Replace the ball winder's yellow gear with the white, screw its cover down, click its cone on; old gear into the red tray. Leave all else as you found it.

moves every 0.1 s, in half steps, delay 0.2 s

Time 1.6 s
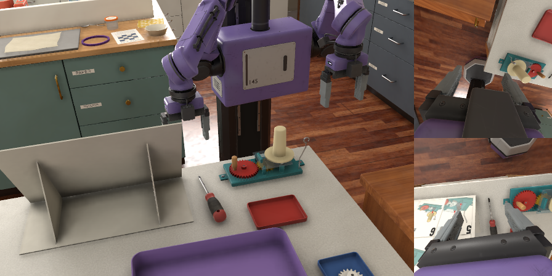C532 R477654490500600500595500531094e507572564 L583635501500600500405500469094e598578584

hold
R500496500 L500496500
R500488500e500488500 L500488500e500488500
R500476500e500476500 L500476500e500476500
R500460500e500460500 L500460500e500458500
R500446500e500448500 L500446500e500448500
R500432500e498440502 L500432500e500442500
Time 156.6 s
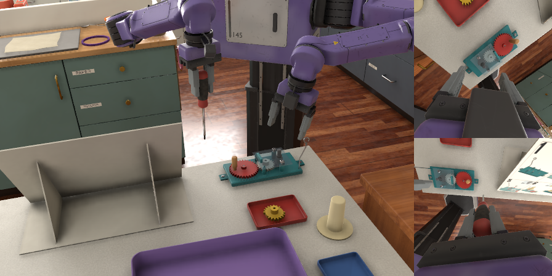C532 R490620495499600500412499452030e433592550 L547649490476597505426479564080e642584500

R520502499500502500500 L565492490478584525500
R548506495 L567490490474582526500
R587512492500506500500 L567490490474582526500
R617516486500508500500e574498447 L567490490474582526500
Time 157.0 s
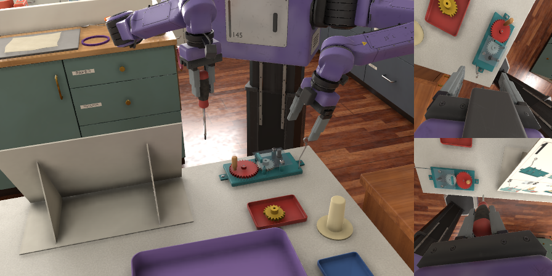C532 R492620494500600500412500453030e435591549 L557647489466594507464480591080e654588514

R639520485500508500500e594504440 L565490490476580526500
R650520482498508500500e608504439 L563492492476576524500
R653520484498510498500e614506445 L553492493481566521500
R653522484498510498500e619500452 L542494495483552517500
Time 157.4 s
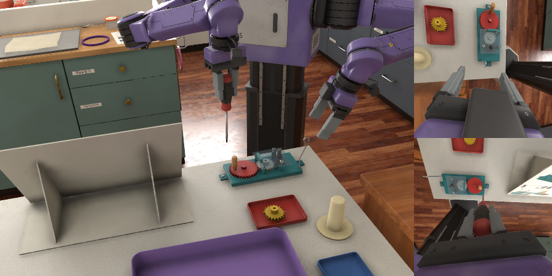C532 R511623492499600501410499456030e447591541 L567646487457590511507491599080e661591527

R649524486498510498500e623506460 L526496498489534511500
R641530485500508498500e620506470 L514498499
R607540489498506498500e591520482
R567548494e559532492
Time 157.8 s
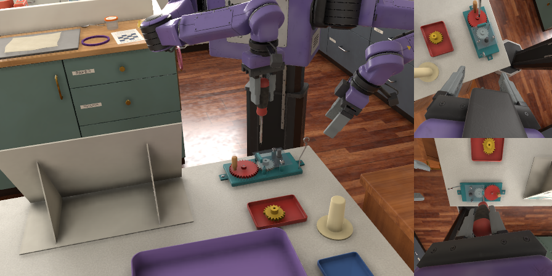C532 R533627490499600501408500461030e466591534 L572645487453587515530499596080e662593532

R530542498
R508528501
hold
R500504500500500500500
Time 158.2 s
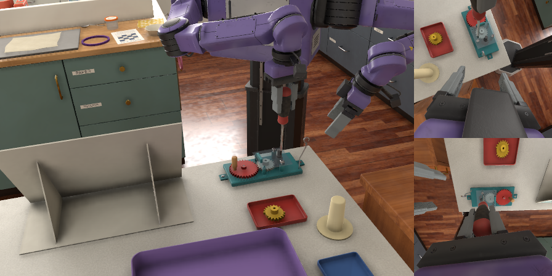C532 R542633489500600500407500463030e473596533 L572645487453587515530500595080e662593532

hold
hold
hold
hold
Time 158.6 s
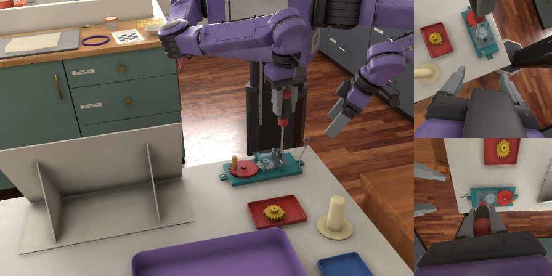C532 R542634489500600500407500463030e473596533 L572645487453587515530500595080e662593532

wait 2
R502504502498500500500
R504510502
R504516502496500500500
R502518500
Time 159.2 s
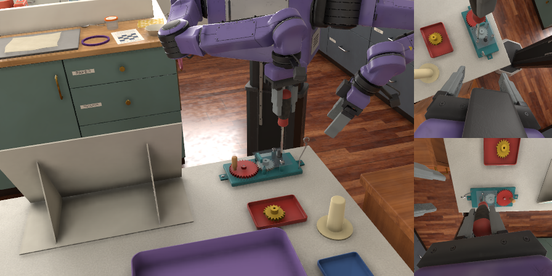C532 R542634489500600500407500463030e473596534 L572645487453587515530500595080e662593532

R500520500
R500518500
R500514500
R500510500500508500500
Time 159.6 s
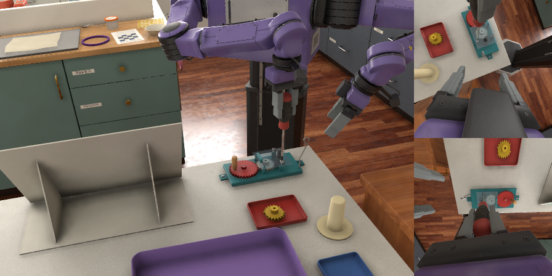C532 R543637489500600498407500462030e473598534 L572645487453587515530500595080e662593532

R498508500500548500500e498490498
R498508500500594500500e496474496 L500500498
R498508500500634500500e494462496
R498508500502654500500e492452497
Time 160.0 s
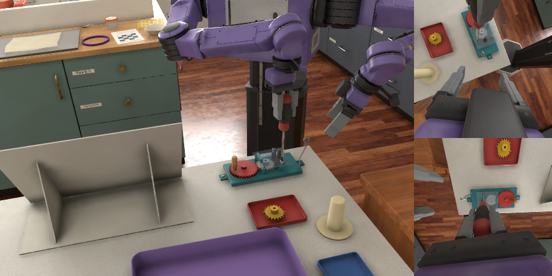C532 R543637489500600498404500472030e472597534 L572645487453587515530500595080e662593532

R498508500502662500500e494444498
R498508500502664500500e500444498
R498508502502664500500e500446500
R498508502502664502500e504446502
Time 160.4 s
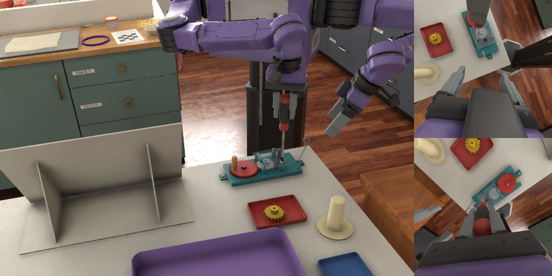C532 R542637489500600498412501547030e471589533 L572645487453587515530500595080e662593532

R498508502504664500500e506446502
R498508502504664500500e508444505
R498508504504664500500e512444505
R500508504504664500500e516446505
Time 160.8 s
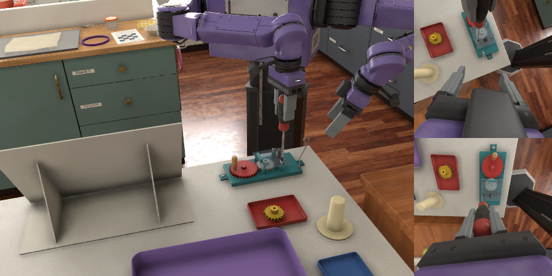C532 R542637489499600499478501598030e471580533 L572645487453587515530500595080e662593532

R500508504504666500500e516448507
R502508504504666500500e517448509
R502508504504666498500e517448511
R502508504502664498500e519446513
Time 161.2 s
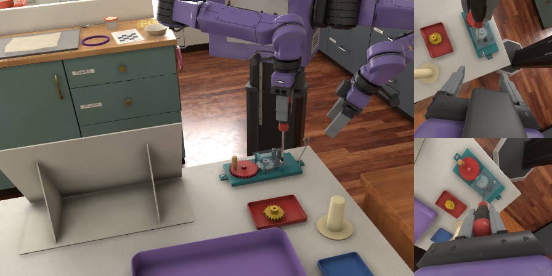C532 R542637489499600500559501581030e473572535 L572645487453587515530500595080e662593532

R502508504502664498500e521446515
R504508502502664498500e525448516
R504508502502664498500e529448518
R504508502502664498500e533450520
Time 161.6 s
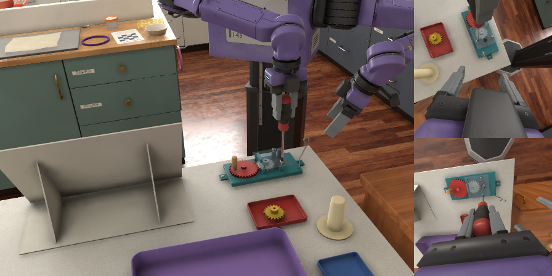C532 R542637489500600500600500508030e476563537 L572645487453587515530500595080e662593532

R502508500500664498500e537450522
R502508500500656498500e539454523
R502508500500618498500
hold
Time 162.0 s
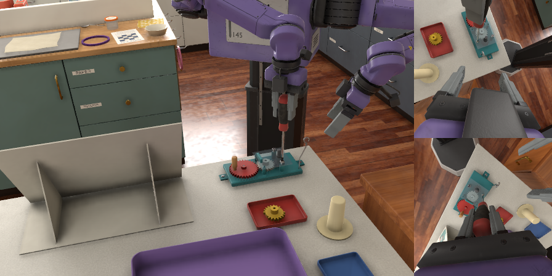C532 R542637489501600500571499430030e481555540 L572645487453587515530500595080e662593532

hold
hold
hold
hold
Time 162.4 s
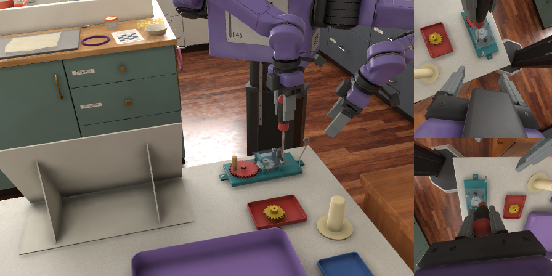C532 R543637489501600499538499408030e484552542 L572645487453587515530500595080e662593532

R500498500
R500490500
R500488500
R500488500500492498500
R500494502500454500500
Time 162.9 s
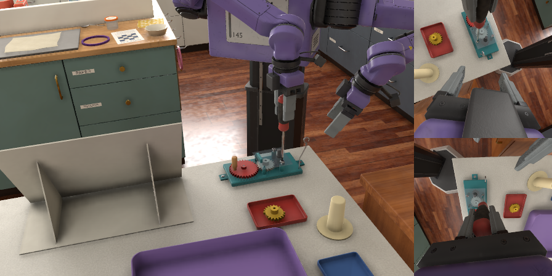C532 R543637489501600500538499407030e484552542 L572645487453587515530499595080e662593532

R500498504500406500500e473530482
R500500502502368500500
R498500500502348500500e462556473
R498500500500342500500
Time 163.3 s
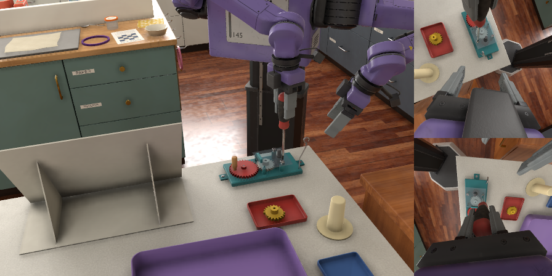C532 R543636490501600500560499420030e481554540 L572645487453587515530500595080e662593532

R498500500500338500500e467560478
R498500500500338500500
R500500500500338500500e477562480
R498500500500338500500
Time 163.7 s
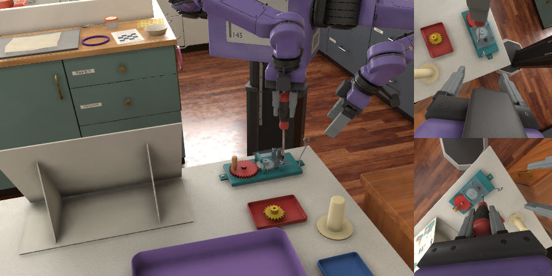C532 R543636490501600501600499491030e476563537 L572645487453587515530500595080e662593532

R498500500500338500500e481560487
R498500500500338500500
R498500500500338500500e489560489
R500500500500338500500
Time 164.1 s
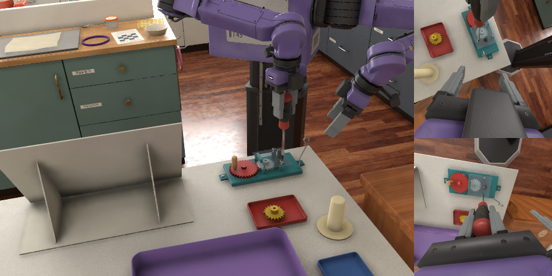C532 R542636489500600502572499569030e473572535 L572645487453587515530500595080e662593532

R500500500500338500500e495562492
R500500498500338500500
R500500500500338500500e496564496
R498500498500338500500
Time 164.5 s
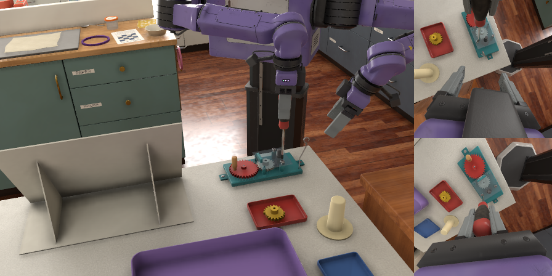C532 R542636489499600501495499600030e472581533 L572645487453587515530500595080e662593532

R500500500500338500500e500562500
R500500500500338500500
R502500500500338500500e506560502
R502500500500338500500
